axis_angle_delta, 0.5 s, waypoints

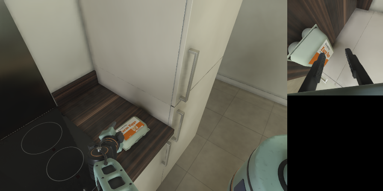R 569 -328 111, -14 -87 -47, 43 -48 77, 46. Camera 496 119 705, -7 -73 -68, -100 9 0

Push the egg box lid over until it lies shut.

position: 1.4 4.8 6.0; rotation: 0.99 -0.15 0.01 9.0; gripper: 6.2
